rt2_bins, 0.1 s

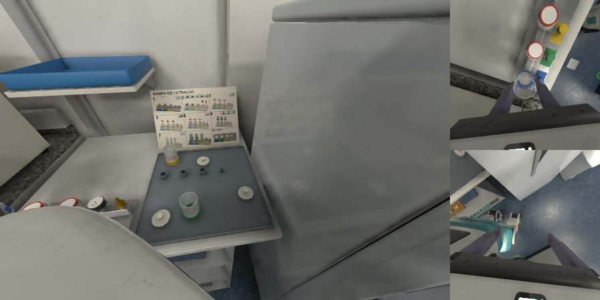R 161 -243 1179, 0 0 -100, 0 -100 0, 128. L -24 716 1007, 0 0 -100, -37 -93 0, 55. Base. Head 31 40. Camera 142 44 1370, 65 40 -64, 52 -85 0

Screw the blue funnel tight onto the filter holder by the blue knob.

0 128 128 128 128 128 128 0 128 128 128 128 128 106 165 128 128 128 128 128
